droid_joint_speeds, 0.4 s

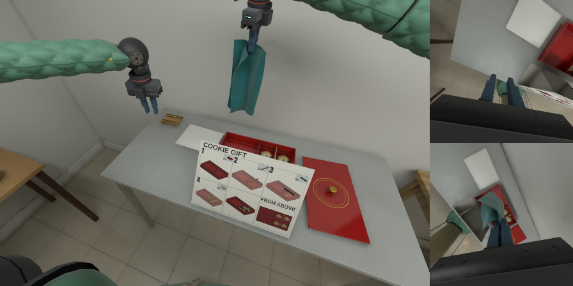R joints 100 26 -81 91 93 -100 1, 829 -14 1346, 11 -1 -99, 89 -44 11, 2. L joints 105 64 -107 118 -86 84 53, 676 345 1152, 0 -1 -100, 1 -100 1, 24. Torso joints 806. Base. Head 9 46. Camera 146 16 1565, 68 10 -72, 15 -99 0

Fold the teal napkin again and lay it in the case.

[-0.18, -0.03, -0.05, 0.08, -0.06, 0.10, 1.26, 1.00, 0.00, 0.00, 0.00, 0.00, 0.00, 0.00, 0.00, 0.78, 0.000, 0.000, 0.000, 0.000, 0.00, 0.00]
